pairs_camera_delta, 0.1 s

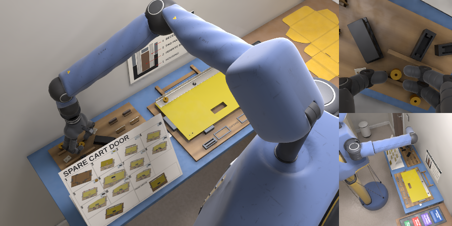R -366 125 1599, 1 58 82, -53 69 -49, 29, tips 0 -26 159, 15 24 160, -15 25 161. Base. Camera 1402, 1 -58 -81

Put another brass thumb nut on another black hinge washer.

position x=-1 y=+3 z=+2 thumb thumb_x=+0 thumb_y=+0 thumb_z=+0 index index_x=+0 index_y=-1 index_z=+0 middle middle_x=+0 middle_y=+0 middle_z=+0 | base forward=+0 left=+0 turn_left=+0.0
